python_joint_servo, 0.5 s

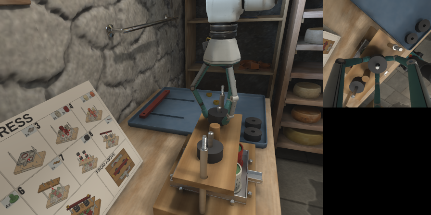R joints 97 11 -97 93 95 -84 -102, 562 90 172, 0 0 -100, -100 -7 0, 48, tips 0 -29 198, 27 17 199, -26 16 200. Torso joints 380. Base. Camera 531 621 453, 31 -85 -43, -95 -31 -6
arm.servo_j([1.685, 0.194, -1.690, 1.632, 1.651, -1.464, -1.786])
arm.gripper.move(0.048)
arm.move_thumb(0.000, -0.029, 0.198)
arm.move_index(0.027, 0.017, 0.199)
arm.move_middle(-0.026, 0.016, 0.200)
torso.move(0.380)
base.move(0.000, 0.000, 0.000)

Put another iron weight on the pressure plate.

arm.servo_j([1.658, 0.193, -1.708, 1.631, 1.621, -1.441, -1.783])
arm.gripper.move(0.033)
arm.move_thumb(0.000, 0.001, 0.189)
arm.move_index(-0.018, -0.006, 0.180)
arm.move_middle(0.018, -0.010, 0.179)
